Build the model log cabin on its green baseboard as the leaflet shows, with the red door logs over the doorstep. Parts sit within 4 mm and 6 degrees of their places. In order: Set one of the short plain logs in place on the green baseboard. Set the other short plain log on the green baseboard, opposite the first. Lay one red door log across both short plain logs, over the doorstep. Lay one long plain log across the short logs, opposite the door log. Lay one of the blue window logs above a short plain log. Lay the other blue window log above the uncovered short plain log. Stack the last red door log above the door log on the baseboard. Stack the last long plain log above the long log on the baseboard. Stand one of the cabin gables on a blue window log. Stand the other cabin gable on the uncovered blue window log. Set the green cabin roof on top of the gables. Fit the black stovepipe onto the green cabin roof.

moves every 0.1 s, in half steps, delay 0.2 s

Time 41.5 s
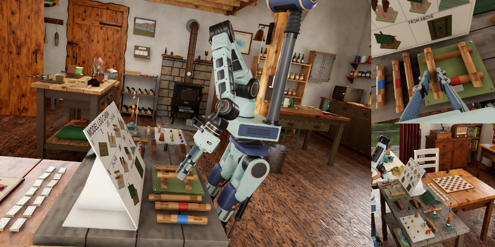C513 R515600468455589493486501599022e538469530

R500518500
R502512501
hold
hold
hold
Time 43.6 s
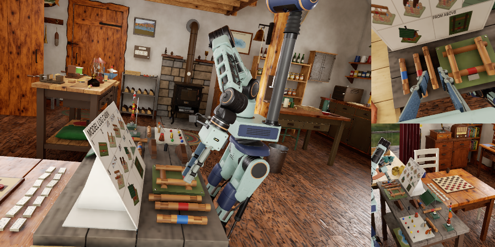C513 R521590446463593495486500599032e538476525

R498528460
R492530482498498499500
R493520496
hold
hold
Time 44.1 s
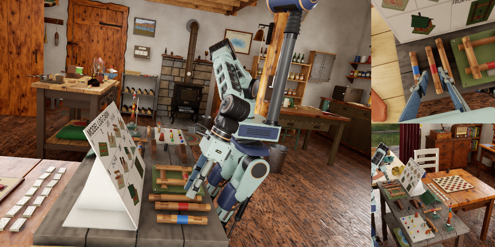C513 R523596434468594496485499599032e539488516

hold
hold
R497520498e490518497
R492540498
R488550497
R488544497
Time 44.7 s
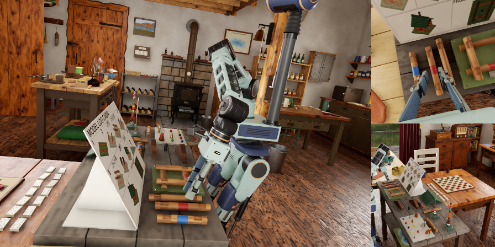C513 R522597434467594495485500599032e538490516

R489532498
R491522499
R496510500
hold
R500500500
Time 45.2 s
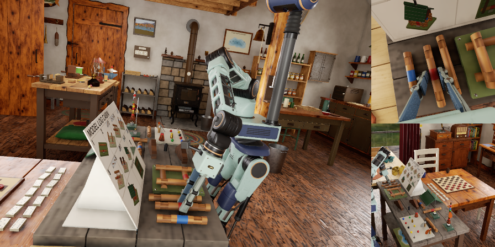C513 R519608433467594495485500599032e537497513

R500500500500500500468
hold
hold
hold
hold
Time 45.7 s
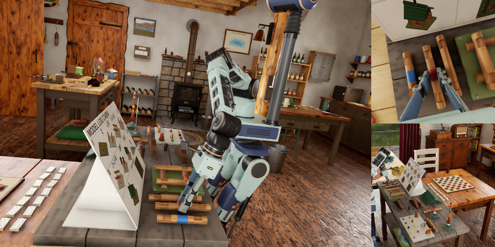C513 R519608434467594495485500599023e537497513

hold
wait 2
R500476500500498500500
R500452504500492500500
R500440523500474500500
R501448542500458500500
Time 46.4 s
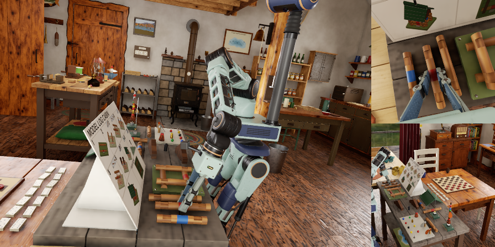C513 R519607433467594495484500599022e537496514

R500460556501448498500e461432574
R502474564501444498500e458442580
R502484568501444498500e465450579
R502488568501446498500e469458577
R503488567501444498500e469464579
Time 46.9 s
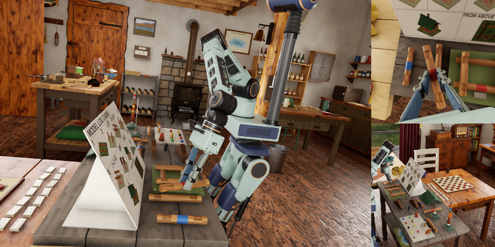C513 R519594445472594482447501585022e530478530

R502488568500444500500e468472581
R502490568500446500500
R503490567501446498500
R502490568501444498500
R502492568501444498500
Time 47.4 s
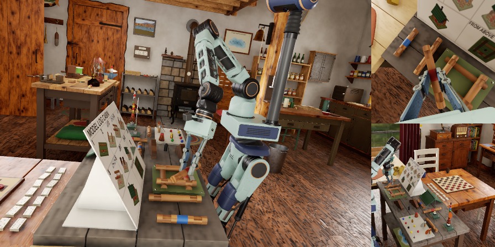C513 R519591462483594470414500551022e522468553

R504504565501446498500
R503516558501450498500e456544579
R503530539500462500500e462546549
R500536519500478500500
R501524505
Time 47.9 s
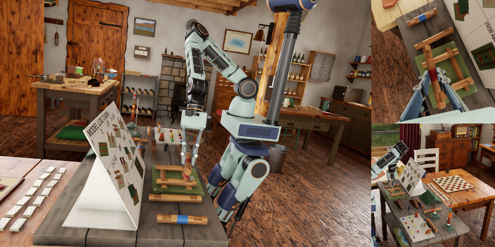C513 R520590481500594466400501501022e512472577

R499508502
hold
hold
hold
R501512498
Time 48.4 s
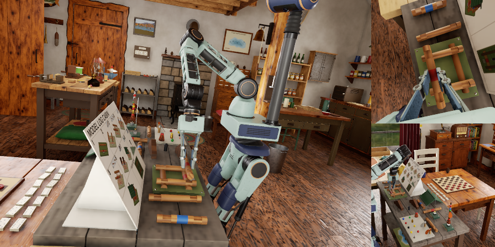C513 R520595485505594466401501487022e508476579

R501524498502500501500
R501526498
R502522501
R500516500
R500512500
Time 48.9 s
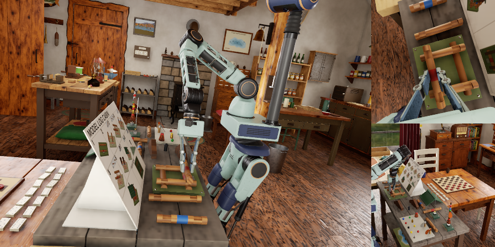C513 R520600484505594467401501487022e508478576

hold
hold
R500502500500500500516
hold
hold
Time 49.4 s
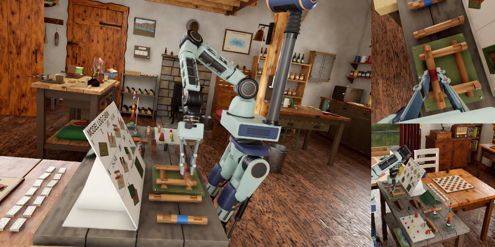C513 R520602484505594467401500487023e507479574

hold
hold
hold
R500476500500502500500
R499454497500508500500
R499446486499526502500
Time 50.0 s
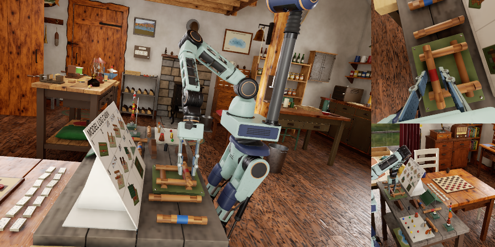C513 R520602484505594467401500487038e507479574

R498452471500544500497e545444466
R499466458500552500500e546456446
R497482450502554501500e543470430
R497492445500556500500e538482423
R496496444499556502500e535492425
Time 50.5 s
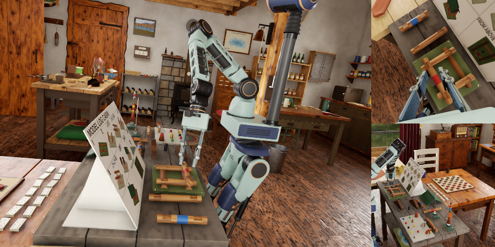C513 R520590479495594467401500516035e517467569

R495496446499556502500
R497496445500556500500
R498496443500556500500
R497498445499554502500
R497500445499554502500
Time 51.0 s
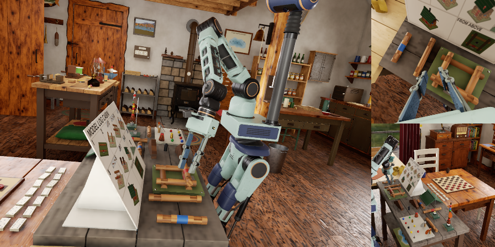C513 R519589462478594476427500568035e526466549

R496502447500554500500e520538435
R492514454500554500500e515546439
R490526462499548502500e515550444
R488532477499534502500e511542458
R488530488499520502500
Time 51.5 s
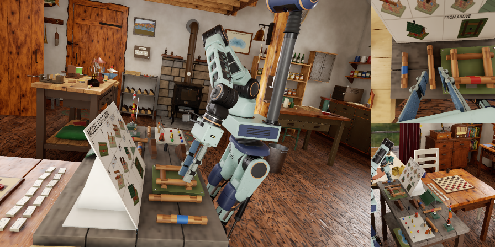C513 R518591448469595491471500596035e532475530

R490518497499510502500
R498506499498502499500
hold
hold
hold
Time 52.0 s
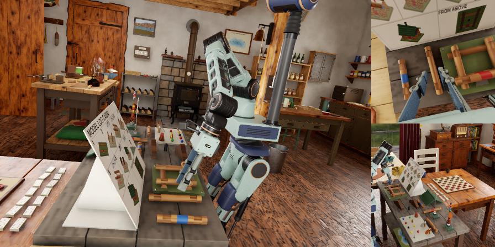C513 R516596446468594495484500599035e533482524

R497514498
R495528497500498500500
R491540495
R489540496500498500500
R489536498
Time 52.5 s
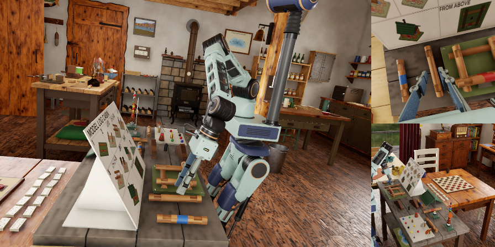C513 R515599445468594495483500599035e533484523

R491528499
R494520499
R497512498
R498506499
hold
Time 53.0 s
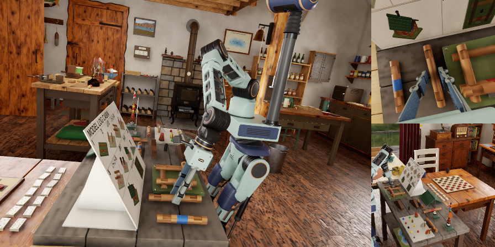C513 R513608445468594494483500598035e532490520

hold
R500500500500500500465
hold
hold
hold
hold
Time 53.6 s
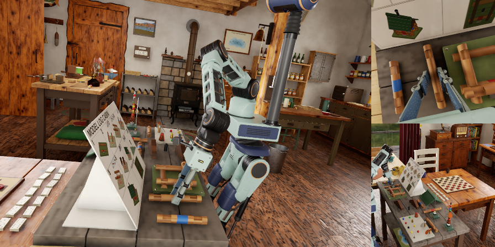C513 R513609444468594494483500598024e532491520

hold
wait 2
R499476502500498500500
R499452502500494500500e492472521
R499436506500476500500
R496434514500456500500
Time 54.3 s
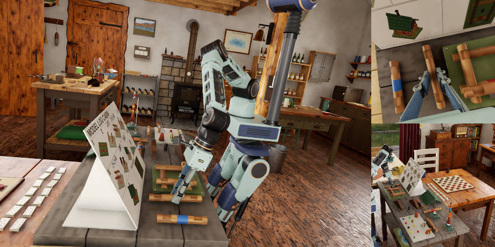C513 R512607444468594494482500598022e532489521

R494438526501448498500
R492448537501446498500
R487462546501446498500
R484472555500446500500e464470585
R480480558500446500500
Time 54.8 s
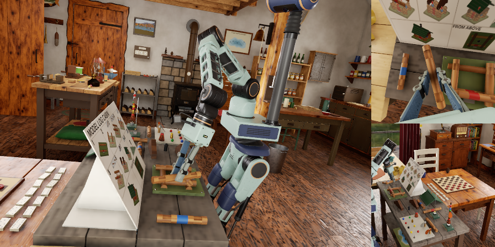C513 R511590450472594482446500584022e527475536

R477488559501444498500
R475494557501446498500
R474502559501446498500
R473508558500444500500
R474516556500444500500e451548587
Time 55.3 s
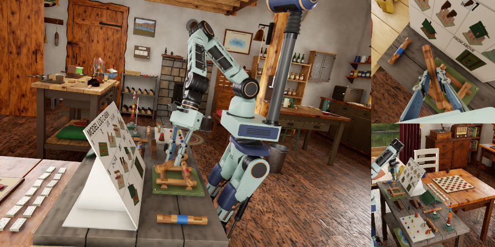C513 R506585464483594471414500550022e517470560

R477524551501448498500e452562578
R481534544501452498500
R487540530500464500500
R494538515499480502500
R498524503
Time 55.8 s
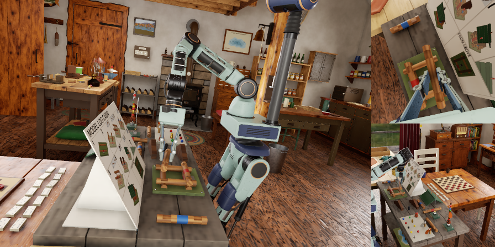C513 R499590480501594467400501498022e505483582

R499508502502498501500
hold
hold
hold
R502512497500498500500
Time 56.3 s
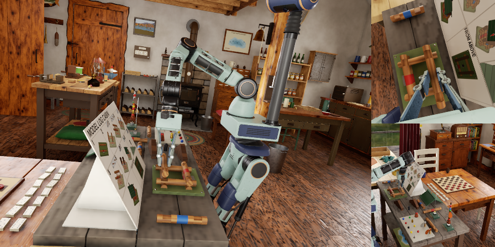C513 R498595482504594467401500489022e503487583

R502524497
R501528498
R500524500
R500518500
R500512500
hold
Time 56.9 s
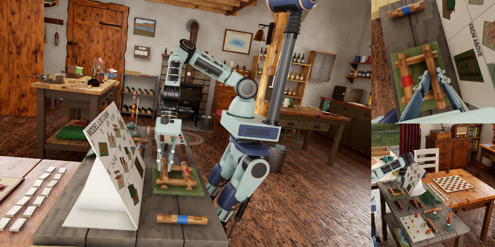C513 R498600482504594467401500488022e501490581

hold
hold
R500500500500500500516
hold
hold
hold
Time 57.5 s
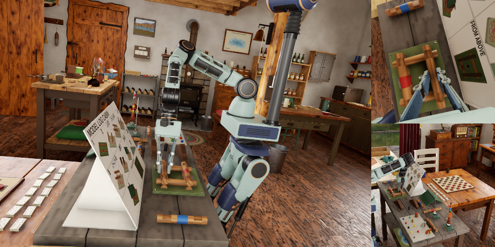C513 R498602482504594467401500488023e501491581

hold
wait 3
R500478500
R502454497500504500500e508480510
R508436482500518500500
R515432462500534500511
